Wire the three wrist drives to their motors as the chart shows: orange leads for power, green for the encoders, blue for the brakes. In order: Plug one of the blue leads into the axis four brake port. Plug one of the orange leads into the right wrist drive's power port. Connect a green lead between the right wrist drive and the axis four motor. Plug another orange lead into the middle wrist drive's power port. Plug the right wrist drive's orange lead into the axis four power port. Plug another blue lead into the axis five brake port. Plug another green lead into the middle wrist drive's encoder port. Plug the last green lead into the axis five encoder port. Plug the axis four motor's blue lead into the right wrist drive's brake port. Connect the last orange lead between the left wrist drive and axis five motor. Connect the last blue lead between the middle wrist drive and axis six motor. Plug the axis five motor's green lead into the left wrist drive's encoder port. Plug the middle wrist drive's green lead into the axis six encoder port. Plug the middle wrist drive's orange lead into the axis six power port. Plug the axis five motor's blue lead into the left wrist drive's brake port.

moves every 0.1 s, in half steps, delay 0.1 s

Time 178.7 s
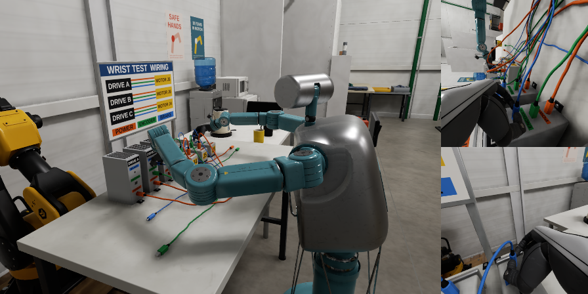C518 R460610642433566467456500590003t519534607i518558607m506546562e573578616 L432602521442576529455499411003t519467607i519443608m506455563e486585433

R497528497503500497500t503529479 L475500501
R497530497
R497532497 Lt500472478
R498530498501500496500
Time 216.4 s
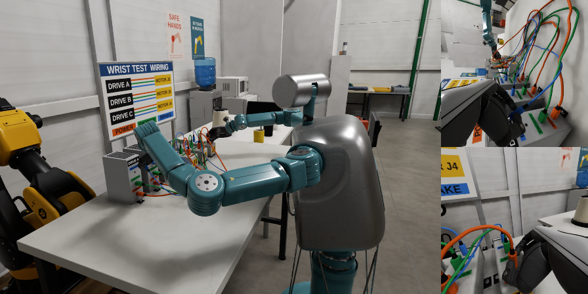C518 R481611632432567471456494590005t521532607i518560608m506545563e597578626 L428593492441576526460500408003t518466607i518442608m507455562e489582412

hold
hold
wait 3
R501510496
R502496498498500498500
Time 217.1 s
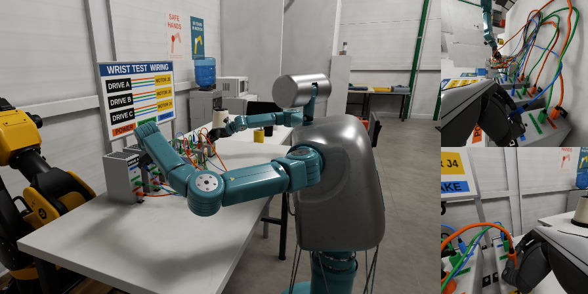C518 R481612632432568472456493589005t522532607i519560608m506545562e597578626 L428594492441576526460500408003t518466607i518442608m507455562e489582412

R502494498
hold
R500494498
hold
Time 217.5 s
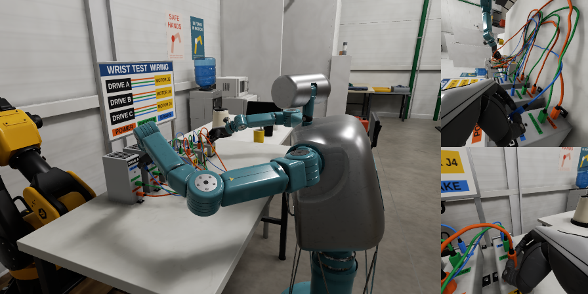C518 R481612632433568471456494590005t521533608i518560609m506545562e597578626 L428593493441576526460500408003t518466607i518442608m507455562e489582412

Rt501529478
hold
hold
R502498498t500516491i503484491 L504504491500496500500
R502502498t501500500i500499500 L508508481500488500500
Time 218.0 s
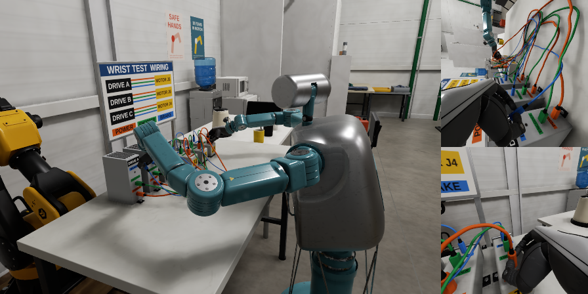C518 R481612632433568471456494590005t521533608i518560609m506545562e598578626 L428594493441576526460500408003t518466607i518442608m507455562e490582412

Rt500499500i500501500 L511514470500476502500
Rt500498500i499502500 L514518464500468502500
R506504501t500498499i500502499e504494501 L517520461500464502500t499490494i502509494e528496447
R511502505t500497500i500502499 L517520461500462502500t500488493i503511493
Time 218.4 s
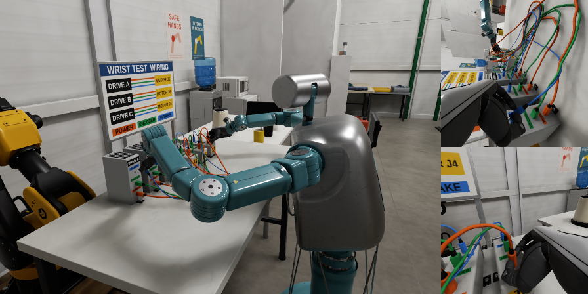C518 R481612632432568471456494589007t521531608i518562609m506545562e598577626 L430596486436576514477499403003t518466607i518442608m507455562e494583402

R524488512t498493500i499508499m500499504 L517518461500460502500t500487492i503513492
R535468516t497495499i499507499m500499506 L517518463500460502500t502485491i502514491
R552448524i499504500 L517520461500460502500t502484490i501515490
R565432529m500500506 L515520460500460502500t503482489i504518488
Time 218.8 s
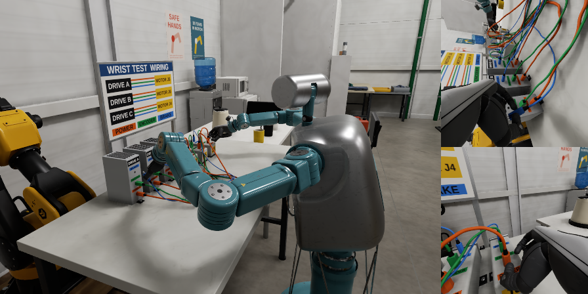C518 R487608635432568471456494590016t518525607i517569608m506544567e605576627 L434600477433574495506498400003t516466607i518442609m507455562e499582395

R569424538i500499500m500500505 L515520460500458502500
R564424543503498497500t499500500m500499505 L517520461500458502500
R553432547511496488500 L515520460500460500500
R543442545519492480500 L513522462500460502500
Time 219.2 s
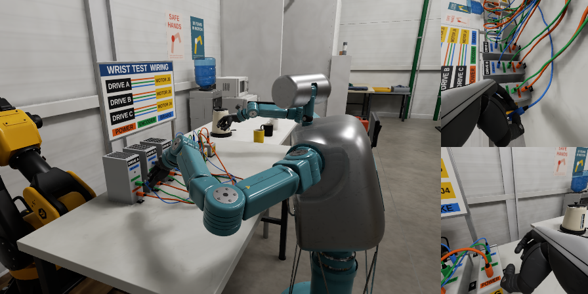C518 R501592643434569472455493589015t517525607i517568608m506544573e616573626 L437605468437573475535499406003t516466607i519442609m507455562e502583392

R534454540524490475500 L510526463498460502500
R527464537526488473500 L508528465498458502500t503485491i503514490
R525470534526488473500e485476501 L504528466500458502500
R527472537526488473500e486474499 L502532466500460502500t502489493i502511493
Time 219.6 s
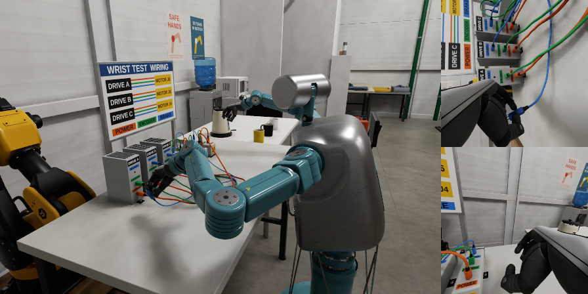C518 R508584652449584481447487584015t517525607i517568608m506543574e614569626 L439610459446572457561499420003t516466607i518442609m507455562e501585393

R528476539526490473500 L502534466500460502500t502491495i502509495
R528480541526490473500 L500534465498460502500t501491495
R528482541526490473500 L499534467498460502500
R530480540524490475500 L500538463498460502500
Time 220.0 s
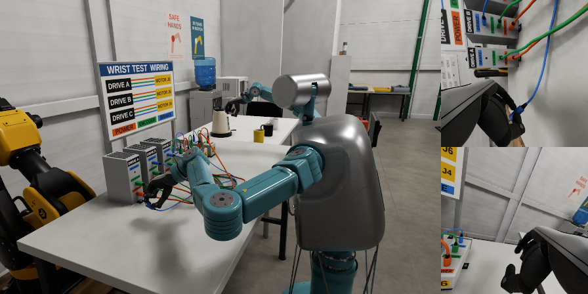C518 R515579660467594494438483576015t517525607i517568608m506543574e611565625 L440617451459571443581499441003t518466607i519442609m507455562e500588396

R527482535521492478500 L496542452500468502500
R522486530516494483500 L493548441500478502500
R513492517508496492500 L488548436e526496467
L484542441
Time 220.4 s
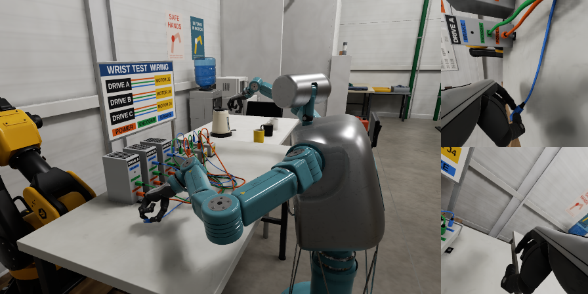C518 R521576668481598506431482570015t517525607i517568608m506543574e609563625 L440626441471571436591500459003t518466607i519442609m507455562e502590393

L487532456500500500500
L492524472
hold
L499506496
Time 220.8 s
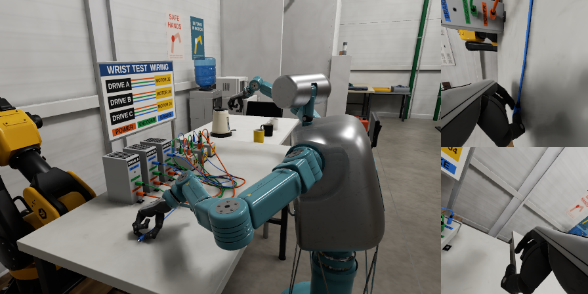C518 R521576668481598506431482570015t517525607i517568608m506543574e609563625 L437631433471571436591500459003t517466606i519442608m507455562e506589389

Lt501490495i502510494
Lt501488494i502512493
Lt502486492i502514491
Lt502485492i502515490
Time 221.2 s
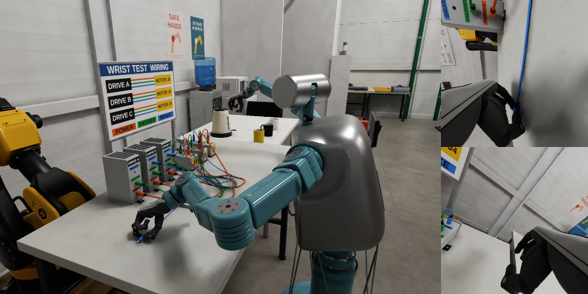C518 R521576668481598506431482570015t517525607i517568608m506543574e609563625 L437631433471571436591501459003t517466606i519442608m507455562e506589389

Lt503483490i503517488
Lt503483490i502518488
L500506498
L503500505
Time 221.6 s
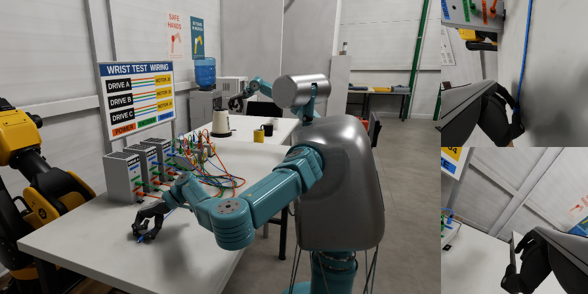C518 R521576668481598506431482570015t517525607i517568608m506543574e609563625 L437631433471571436591501459002t517466606i519442609m507455562e506589389

L508490518498502500500
L513476536500512498500
L516464547500524498500t502486492i503515490
L515460551500534498500t502490494i502511493m500500499
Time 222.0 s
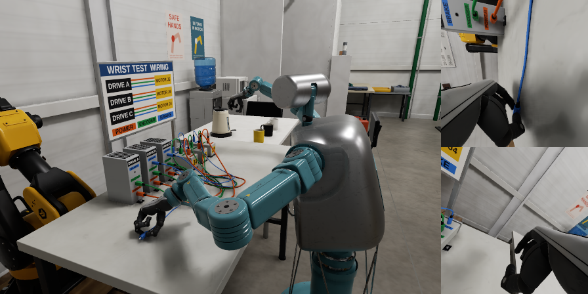C518 R521576668481598506431482570015t517525607i517568608m506543574e609563625 L439628437468571437589500454002t517466606i519442609m507455562e505589390

L512464546500538498500t501492496i502509495
R500500500 L509466541500538498500
L509466541502538498500m500500501
L509468541502538498500
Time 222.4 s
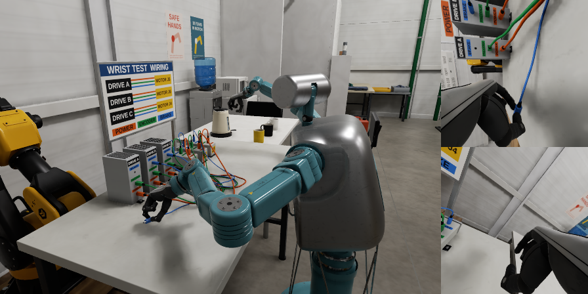C518 R521576668481598506431482570015t517525607i517568608m506543574e609563625 L441621447453571448574499432002t518466606i519443608m507455561e506586388

L508466539500538498500
L508466539500538498500
L507468541501538496500
L503468540501538496500
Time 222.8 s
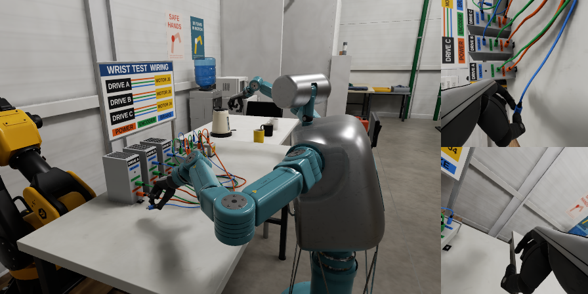C518 R521576668481598506431482570015t517525607i517568608m506543574e609563625 L442614456442572463552498415002t518466606i520443608m507455562e507584386

L501470539501538496500
L497472540502538498500t501490495i501510494
L493476541502538498500t501488494i501512493e492490506
L485480542500538498500t501486492i502513491
